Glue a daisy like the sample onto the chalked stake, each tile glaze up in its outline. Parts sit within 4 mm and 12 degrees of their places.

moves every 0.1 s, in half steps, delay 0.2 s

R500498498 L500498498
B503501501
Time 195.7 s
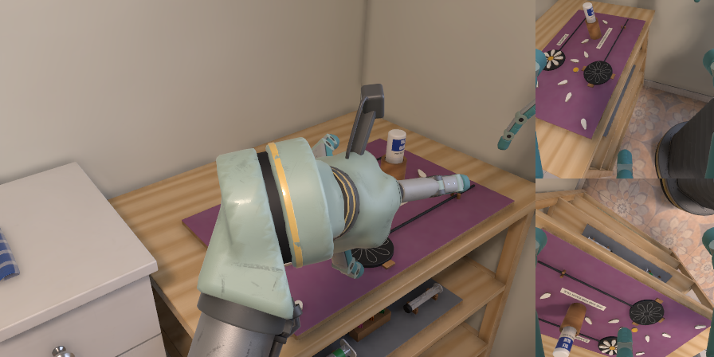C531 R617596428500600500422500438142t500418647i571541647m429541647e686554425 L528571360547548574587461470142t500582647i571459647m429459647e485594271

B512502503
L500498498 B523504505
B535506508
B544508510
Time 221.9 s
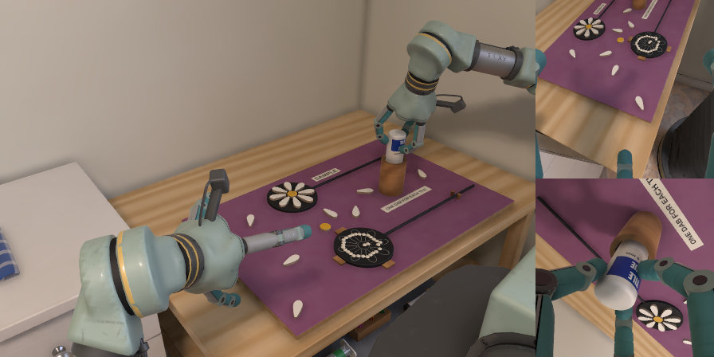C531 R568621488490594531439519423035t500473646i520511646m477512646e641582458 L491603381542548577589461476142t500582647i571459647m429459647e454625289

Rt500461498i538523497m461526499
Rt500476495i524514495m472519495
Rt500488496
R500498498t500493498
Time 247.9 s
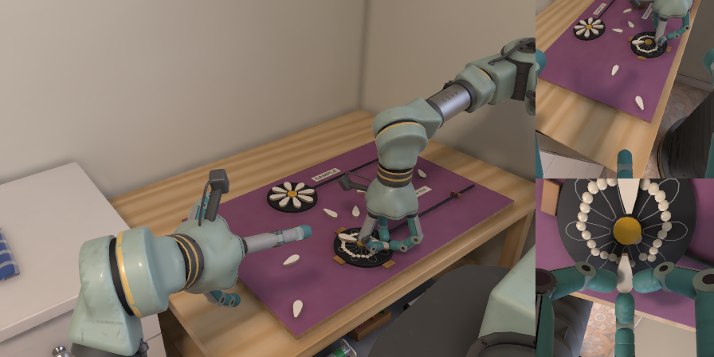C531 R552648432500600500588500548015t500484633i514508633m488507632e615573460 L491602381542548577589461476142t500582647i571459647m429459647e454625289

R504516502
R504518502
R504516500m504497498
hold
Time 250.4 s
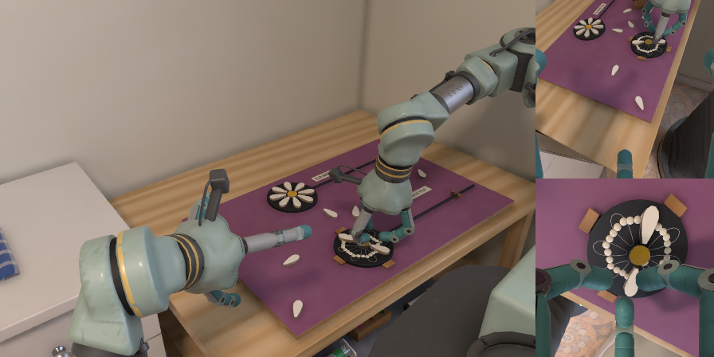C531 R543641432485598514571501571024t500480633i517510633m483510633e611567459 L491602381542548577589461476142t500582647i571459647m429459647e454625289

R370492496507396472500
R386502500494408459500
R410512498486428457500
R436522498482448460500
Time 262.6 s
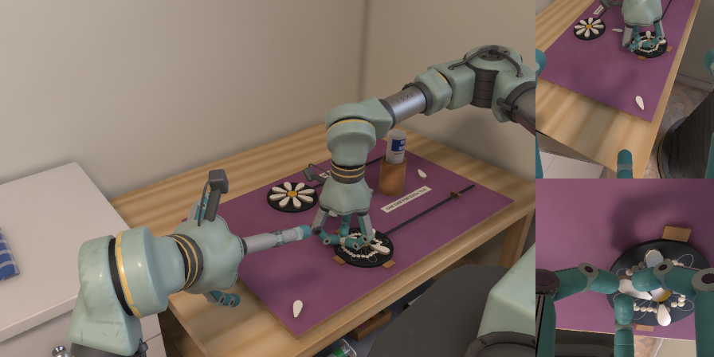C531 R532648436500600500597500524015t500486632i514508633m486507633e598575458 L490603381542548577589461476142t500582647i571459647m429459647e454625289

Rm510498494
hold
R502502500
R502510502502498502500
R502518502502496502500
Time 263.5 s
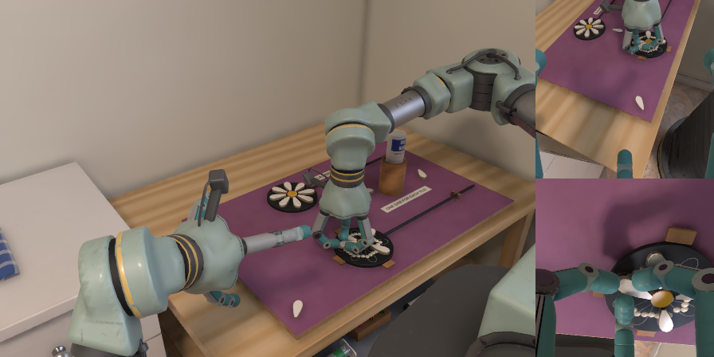C531 R532650436500600500597500525015t500486632i514508633m486507633e597576458 L490603381542548577589461476142t500582647i571459647m429459647e454625289

hold
Rt500501499i494498496m506499497
Rt500501500i499500500m501500500
Rt500499500i501501500m499501500
Rt500497500i503502500m497502500
Rt500495500i504502500m496502500
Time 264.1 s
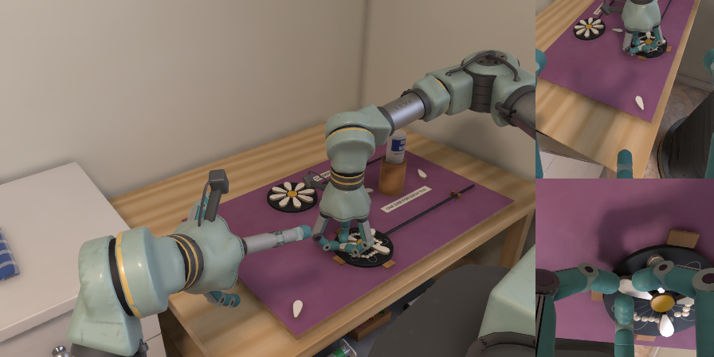C531 R532651436500600501597500525015t500486632i514508633m486508633e597577458 L490603381542548577589461476142t500582647i571459647m429459647e454625289

hold
Ri505502501
Ri505503502
R502494500
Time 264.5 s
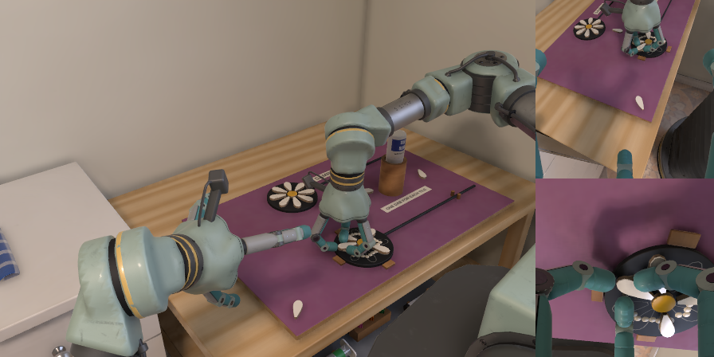C531 R532651436500600501597500525021t500482632i516508632m483509633e597577458 L490603381542548577589461476142t500582647i571459647m429459647e454625289

R502482500
R503464508504500504500i504503503
R502442522511502515500t500499500i502501502
R503428553518504524500i498499499
R502426593526506528500
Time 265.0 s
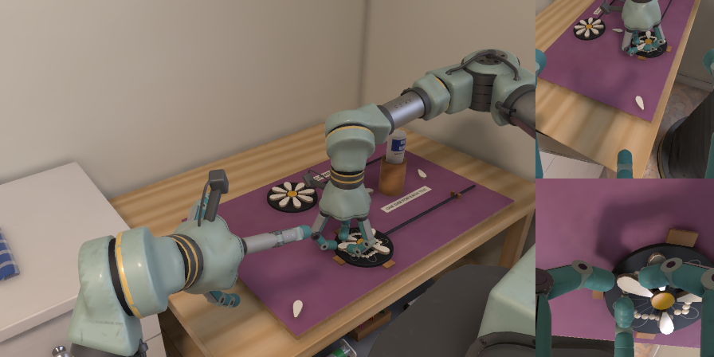C531 R532650436499600501597500525026t500481632i520511634m482510633e598576458 L490603381542548577589461476142t500582647i571459647m429459647e454625289

R501440623520508520500i497499498
R498466636504508500500m501500499
R495492624485508485500
R496516592476506476500
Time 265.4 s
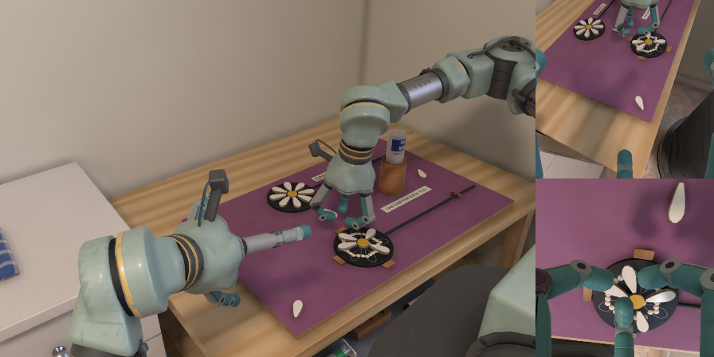C531 R532639448487598512597510523025t500480632i519510633m482510633e607571459 L491602381542548577589461476142t500582647i571459647m429459647e454625289

R495524554478504478500
R500520524485502485500
R501510508
hold
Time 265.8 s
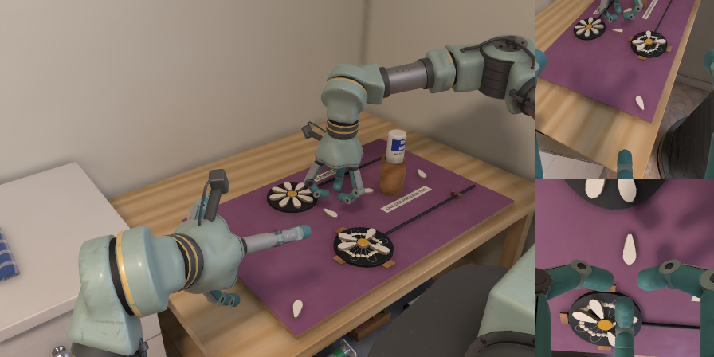C531 R531640464497600503598503519024t500480632i518510633m483510632e603571459 L490603381542548577589461476142t500582647i571459647m429459647e454625289

hold
hold
hold
R502530500
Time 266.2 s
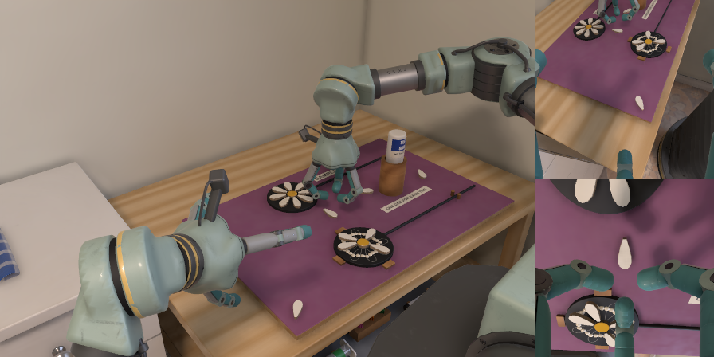C531 R531641465500600500598500519024t500480632i518510633m483510632e601572458 L491602381542548577589461476142t500582647i571459647m429459647e454625289

R502558500500498500500
R502572500
R502560500
R502536500
hold
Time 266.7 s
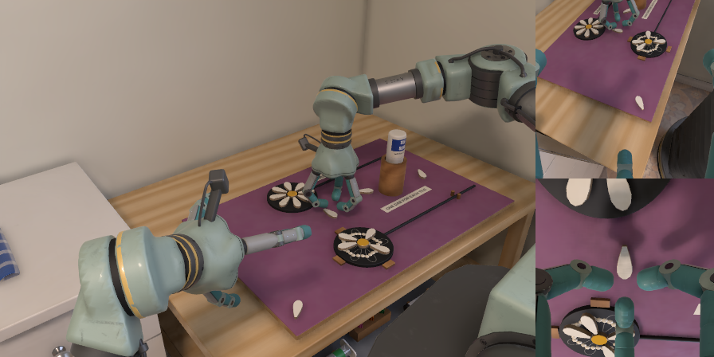C531 R531648465501600500598499519024t500480632i518510633m483510632e600576459 L491603381542548577589461476142t500582647i571459647m429459647e454625289

hold
hold
hold
Rt500504500i496498500m504498500
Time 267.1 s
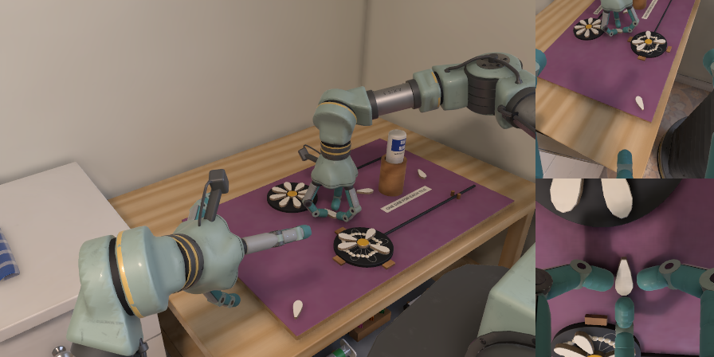C531 R531653466500600500598500519024t500480632i518510633m483510632e600579459 L491602381542548577589461476142t500582647i571459647m429459647e454625289

hold
Rt500504500i496498500m504498500
Rt500504500i496497500m504498500
Rt500504500i496497500m504498500
Rt500500499i498498498m502499498
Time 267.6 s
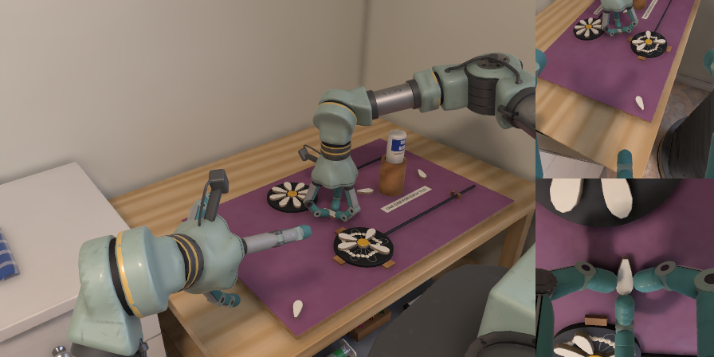C531 R531653466500600500598500519016t500484632i514508633m486508632e600579459 L491603381542548577589461476142t500582647i571459647m429459647e454625289

Rt500502497i495497495m505497496
Rt500504496i492495493m507495494
R502492498i493496495m506496495
R502480498t500506496m505497496
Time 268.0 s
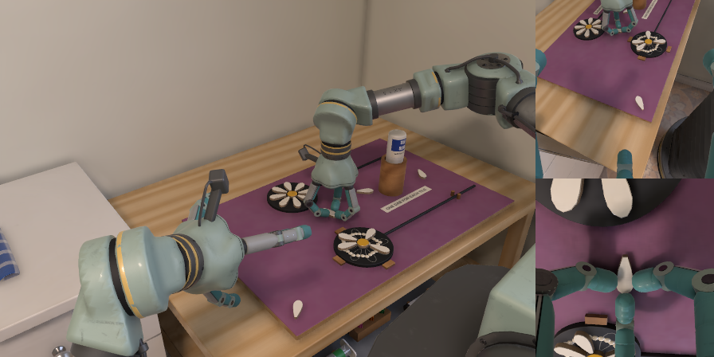C531 R531653466500600500598500519015t500484633i514508633m487508633e600579459 L491602381542548577589461476142t500582647i571459647m429459647e454625289

R505462488505504507500i495494496m504498498
R513448471516510518500i495492496m502499500
R526444440526520528500
R538450409531532539500i496491495
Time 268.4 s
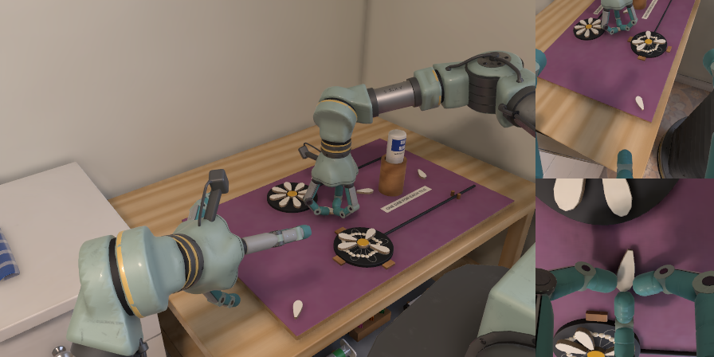C531 R531651465500600500598500519012t500484632i512510632m491505629e601577459 L490603381542548577589461476142t500582647i571459647m429459647e454625289

R549462382526540541500i497491495m500501500
R552476364511548531500t500504497i499492496m498502501
R553492358493550515500
R548508368475548492500t500506496i498492496m502499498
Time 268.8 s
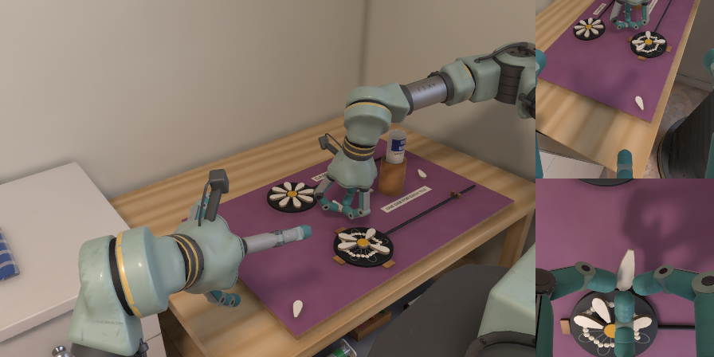C531 R535643455484597516599515507012t500484633i512510633m491505630e612574460 L491602381542548577589461476142t500582647i571459647m429459647e454625289

R540520389464542475500i496492496m503498497
R529528422463530467500i495492495m504497497
R518530451469520469500i496492496m501499499
R510522475t500504497i497494497m498501501
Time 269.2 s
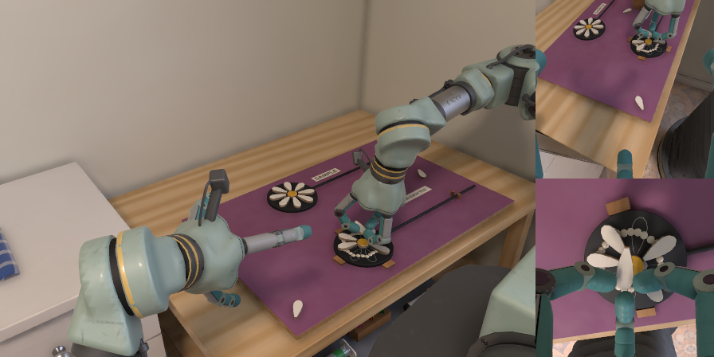C531 R542643436483597516597519484014t500483633i514509632m491506630e612576460 L491602381542548577589461476142t500582647i571459647m429459647e454625289

Rt500503498i498496499m497502503
Ri498496498
Rm498501501
hold
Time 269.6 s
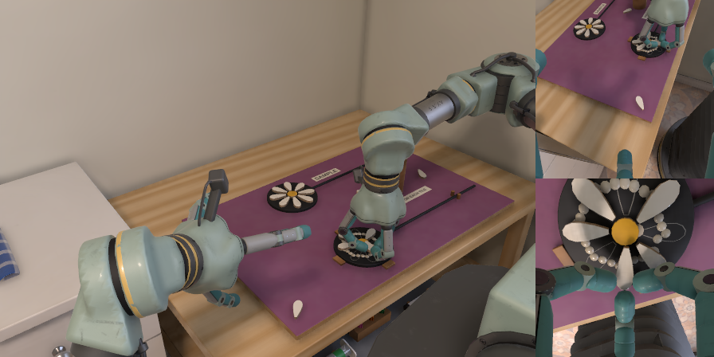C531 R545648428500600501596501471013t500483633i514509633m491505629e607579460 L490603381542548577589461476142t500582647i571459647m429459647e454625289

hold
R502506496500496500500
R503514492500494500500
R505518492
R503518494500496500500
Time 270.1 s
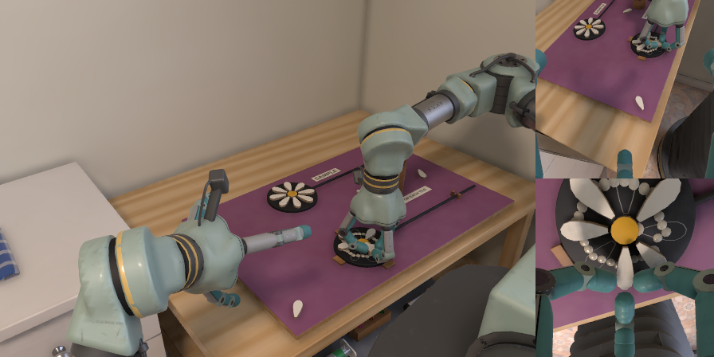C531 R545648427500600500596500471015t500483632i514509633m490506630e607579460 L491602381542548577589461476142t500582647i571459647m429459647e454625289

R502512498
hold
hold
Ri498496498
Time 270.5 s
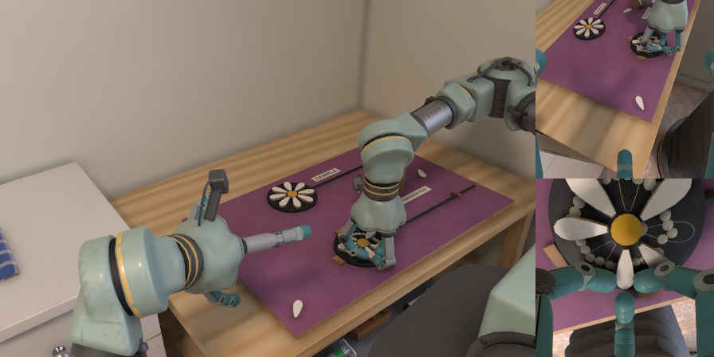C531 R545651426500600500596500474015t500483632i514509633m490506630e606581460 L491603381542548577589461476142t500582647i571459647m429459647e454625289

Rt500501500i499499500
Rt500499500i501500500
Rt500497500i502501500m498501500
Rt500496500i503502500m497502500
Rt500498500
Rt500499500
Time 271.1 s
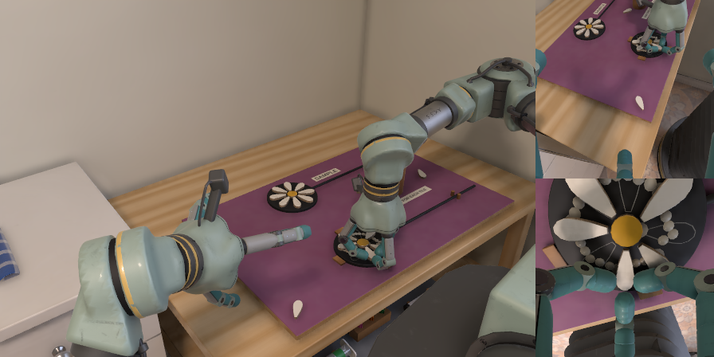C531 R545651427500600500596500474016t500482632i514509632m489506630e606581460 L490603381542548577589461476142t500582647i571459647m429459647e454625289

Ri503501501
R502496500i503501501
R502486500
R500472498502498502500
R487452485509492513500m498501500
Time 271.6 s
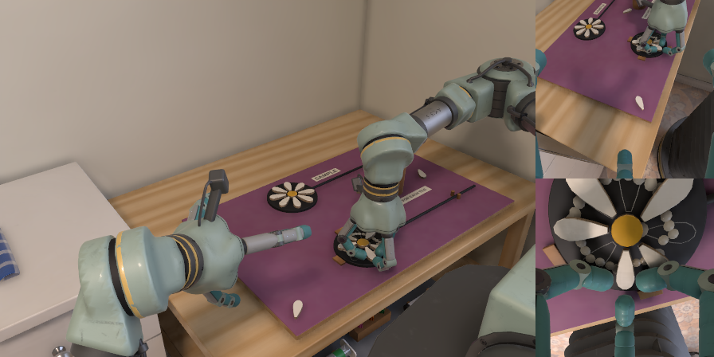C531 R545651427500600500596500474021t500480632i516510632m487508630e606581460 L490602381542548577589461476142t500582647i571459647m429459647e454625289

R467438469520482528500i499500500m497501501
R433434444528466543500i499499500m497502502
R401438421534452547500e412456476
R376452404525442534500e375464463
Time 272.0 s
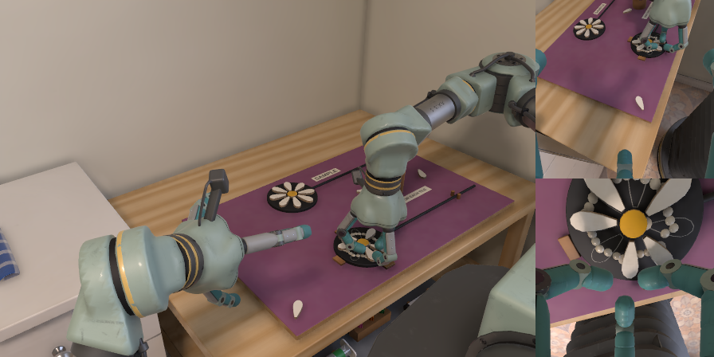C531 R544647426497600502597503476023t500480632i518511633m486508630e605578460 L491603381542548577589461476142t500582647i571459647m429459647e454625289

R365466399513438513500e356466449
R368486408498442482500m499500500
R383504421488448459500
R413518440484462450500
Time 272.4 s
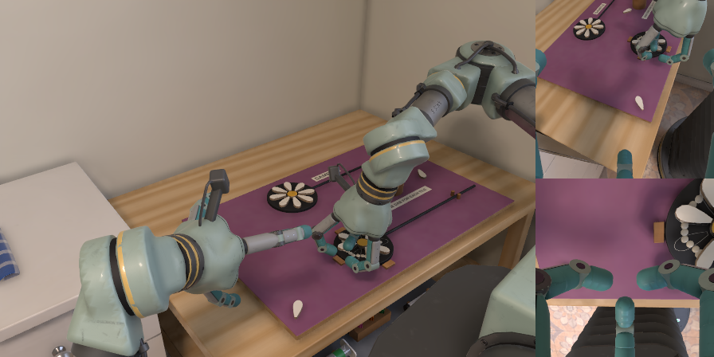C531 R526638413473595514596526506024t500480632i517510633m484510632e589572455 L491602381542548577589461476142t500582647i571459647m429459647e454625289

R443526459484474456500
R474520478489488471500
R491512489493494485500
hold
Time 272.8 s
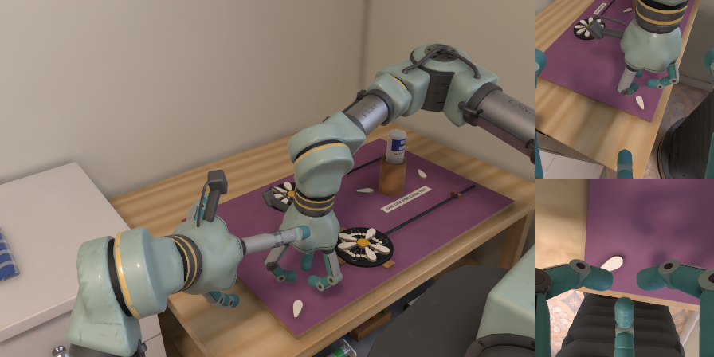C531 R510640402494600503596505528024t500480632i517510633m483510632e568570444 L490603381542548577589461476142t500582647i571459647m429459647e454625289

hold
hold
R502498500
R502502500
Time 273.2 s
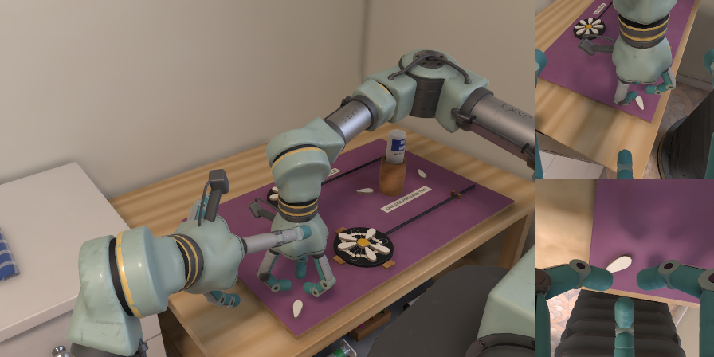C531 R509642401500600500595500531024t500480632i517510633m483510632e564571442 L491602381542548577589461476142t500582647i571459647m429459647e454625289

R502528500
R502556500
R502568498
R502558500
R502536498
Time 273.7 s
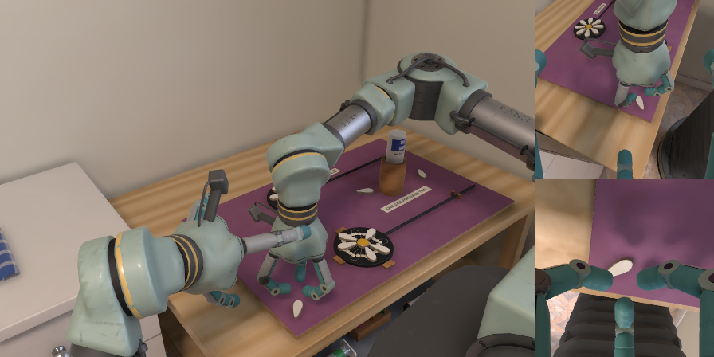C531 R509645401500600500595500531024t500480632i517510633m483510632e564573442 L490602381542548577589461476142t500582647i571459647m429459647e454625289

hold
hold
R504500500
hold
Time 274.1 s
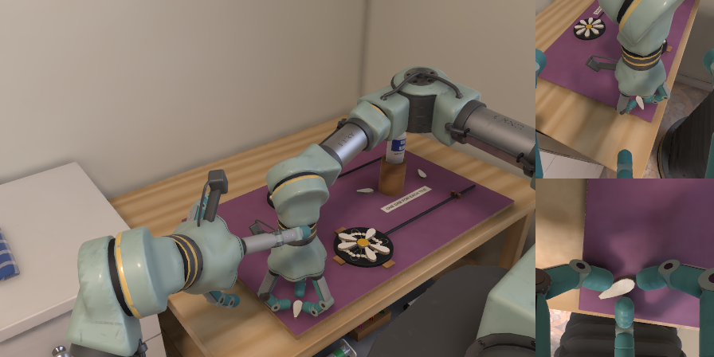C531 R508653401500600500595500531024t500480632i517510633m483510632e563578443 L490603381542548577589461476142t500582647i571459647m429459647e454625289

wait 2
Rt500504500i496498499m503498500
Rt500505500m504498500
Ri496497500m504498500
Rt500504500i496498500m504498500
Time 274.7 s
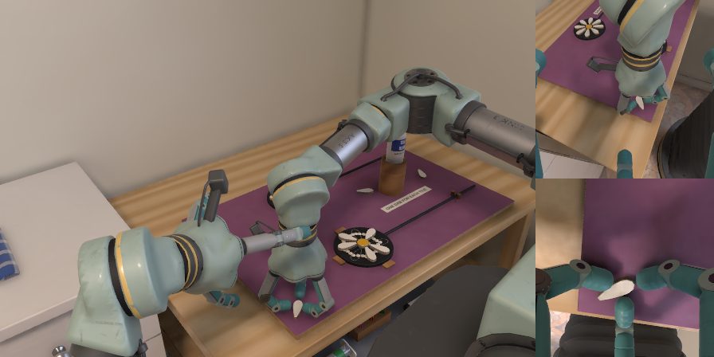C531 R509653401500600500595500531023t500481632i517510633m483509632e563579443 L490603381542548577589461476142t500582647i571459647m429459647e454625289

Rt500499500i496498500m499500500
Rt500500499i499500499m501499499
Rt500502498i497498497m504497497
Rt500504498i496498497m506497497
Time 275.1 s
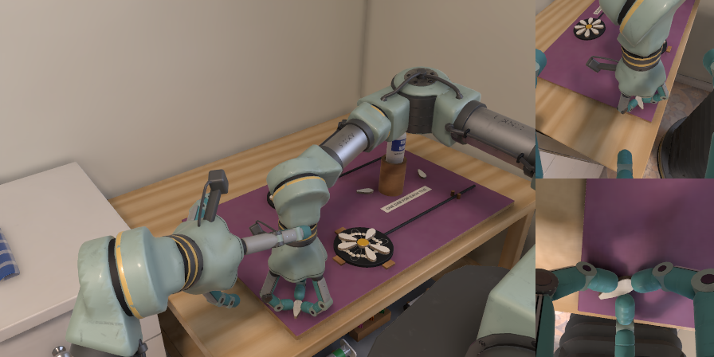C531 R509653401500600500595500531016t500484633i513507633m486508633e563578443 L490603381542548577589461476142t500582647i571459647m429459647e454625289

R502496498m506497496
R502484498
R506472503502498502500m506496496
R516456520507494517500
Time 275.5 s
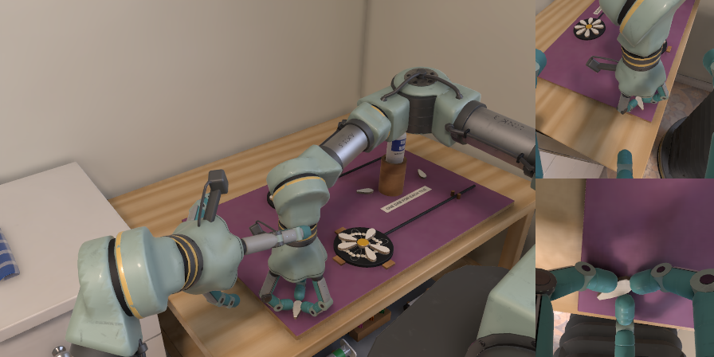C531 R509653401500600500595500531015t500484632i512507632m486508633e563578443 L490603381542548577589461476142t500582647i571459647m429459647e454625289

R534448543515488533500
R559448578526480551500t500504497m505495496
R583456606535474557500
R595468627540470546500m505494496
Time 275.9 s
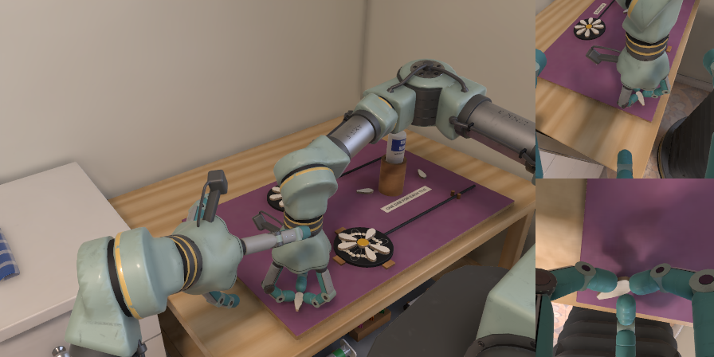C531 R510648403494600503594505533015t500484633i511507632m487509633e567575445 L490603381542548577589461476142t500582647i571459647m429459647e454625289

R600480636540468526500
R598490639528468497500t500505497
R594500639514468473500i496498497
R585512630492470453500t500506496i496497497m506493495
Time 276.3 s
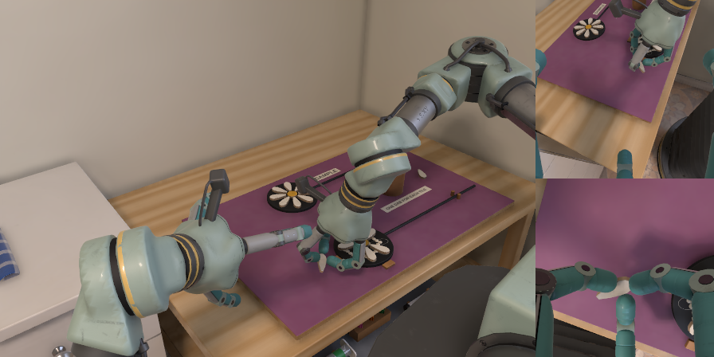C531 R522642421467593519585520549015t500484633i511507632m487509633e592569456 L491602381542548577589461476142t500582647i571459647m429459647e454625289

R570520615475474444500
R551526585467480447500
R531526555468486459500
R516518526476492474500
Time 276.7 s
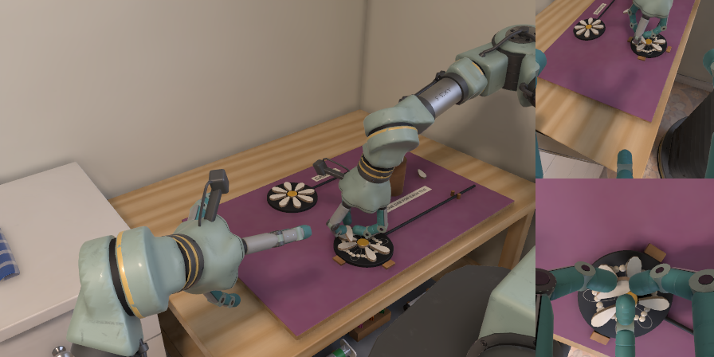C531 R536644442482597516578504563015t500484633i511507632m486509633e609567458 L491602381542548577589461476142t500582647i571459647m429459647e454625289

hold
hold
hold
R502498500
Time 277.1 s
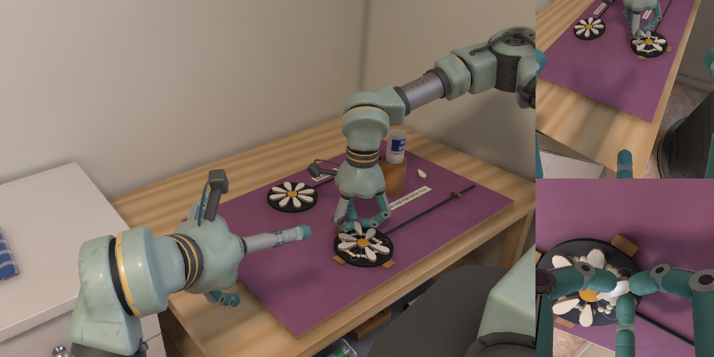C531 R540648449499600501574500567015t500484633i511507632m486509633e608567458 L490603381542548577589461476142t500582647i571459647m429459647e454625289

hold
R502500500500498500500
R500508500500494500500
R500516500500490500500
R500520500500490500500
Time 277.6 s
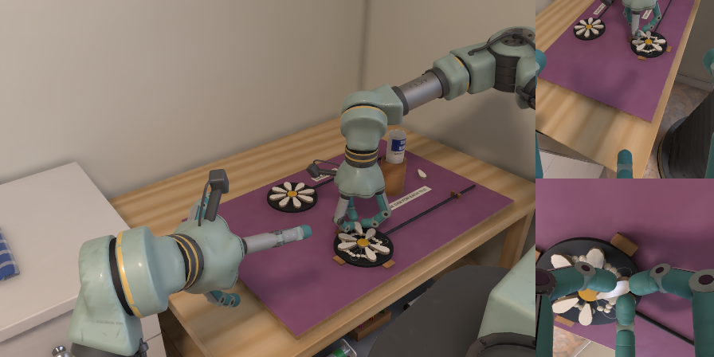C531 R541648449500600500574500567015t500484633i511507632m486509633e607568458 L491602381542548577589461476142t500582647i571459647m429459647e454625289

R500518500
R502512500i497498498m506492495
hold
hold
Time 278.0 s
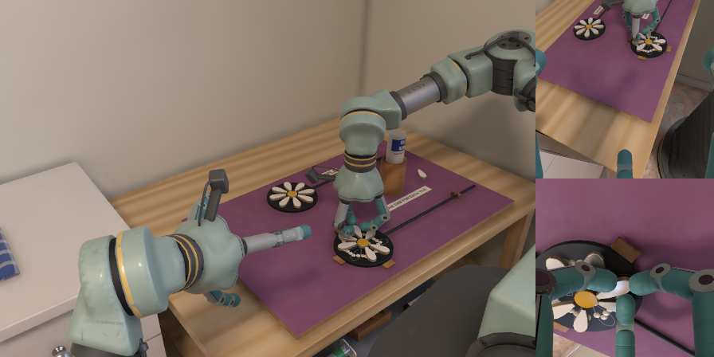C531 R540651449500600500571500571015t500484633i511507632m486509633e607569459 L491603381542548577589461476142t500582647i571459647m429459647e454625289

hold
hold
Rt500503498i498499499m503496498
Rt500500501i500499500m501500500
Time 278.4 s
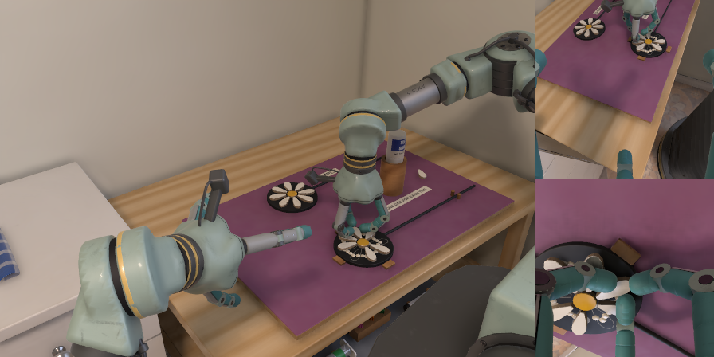C531 R540651449500600500570500571015t500484632i511507632m486509633e606570459 L491602381542548577589461476142t500582647i571459647m429459647e454625289

Rt500498500i501501500m499501500
Rt500497500i503502500m497502500
Rt500496500i503502500
hold
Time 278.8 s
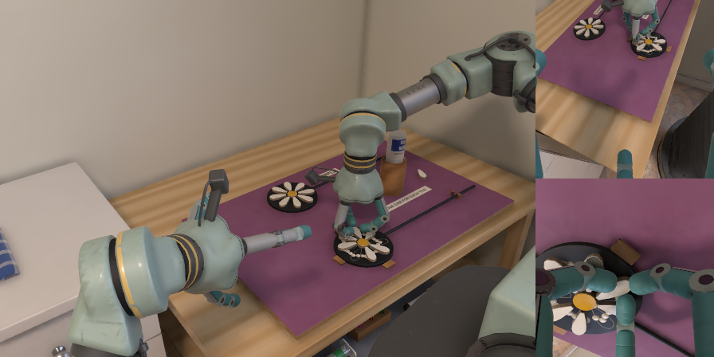C531 R540651449500600500570500571015t500483632i511507632m486509633e607570459 L491603381542548577589461476142t500582647i571459647m429459647e454625289

Rt500496501m497502501
Rm497502501
R502494498t500497502m496502501
R502482498t500497503
R505464507506502505500m497501502
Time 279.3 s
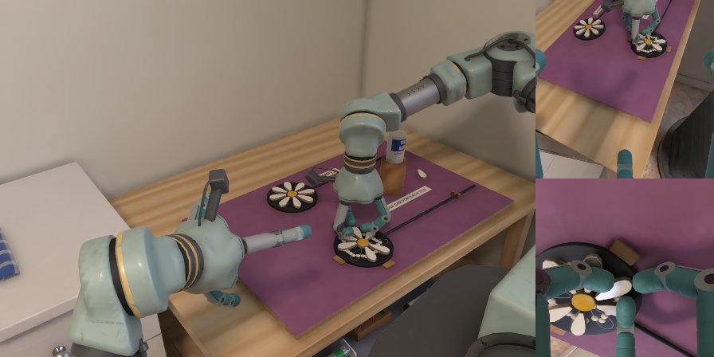C531 R540651449500600500570500571020t500481631i514508632m485510632e607570459 L491602381542548577589461476142t500582647i571459647m429459647e454625289

R510446521517506514500m500500501
R524434550528516521500t500501499i502501500m501499500
R537434584540526526500t500502499i503501501
R548444615538536520500
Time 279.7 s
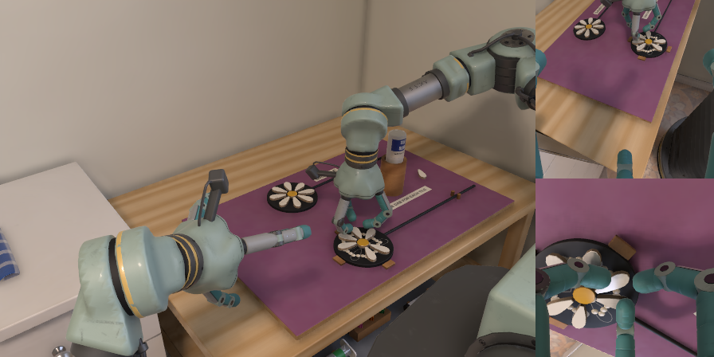C531 R541648450498600502571499570025t500478634i514509632m481512633e609567458 L490603381542548577589461476142t500582647i571459647m429459647e454625289

R552458635525540508500m501499500
R550478639505540490500
R544496633480538474500
R534512608467530467500
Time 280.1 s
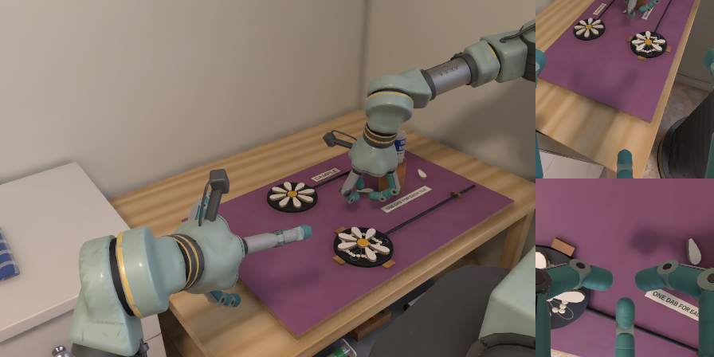C531 R546639466490597522582495558024t500480633i517509633m482511633e621563458 L491602381542548577589461476142t500582647i571459647m429459647e454625289

R521524574463520471500
R512524541470512479500
hold
hold
